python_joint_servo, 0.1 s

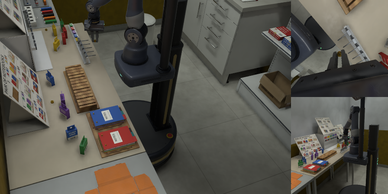R joints 37 9 124 -1 48 -106, 259 -155 134, -1 -1 -100, 94 -35 0, 14. Torso joints 507. Base. Camera 652 1420 1182, -32 -66 -68, -92 38 7
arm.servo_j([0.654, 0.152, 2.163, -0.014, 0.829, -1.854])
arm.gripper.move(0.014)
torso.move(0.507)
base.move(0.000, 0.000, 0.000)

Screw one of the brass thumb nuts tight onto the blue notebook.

arm.servo_j([0.459, 0.088, 2.226, 0.002, 0.827, -2.028])
arm.gripper.move(0.000)
